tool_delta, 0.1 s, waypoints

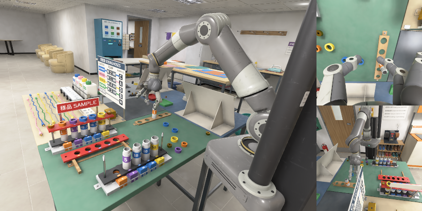R -12 385 978, -2 100 2, -65 -3 76, 43, tips 0 -34 176, 30 125 157, 0 32 178, -30 125 157. Base. Camera 1347, 3 37 93, 100 -8 0

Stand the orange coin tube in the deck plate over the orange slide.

R411568525499499500499t500501500i500499500m500500500r500500500 B499500500
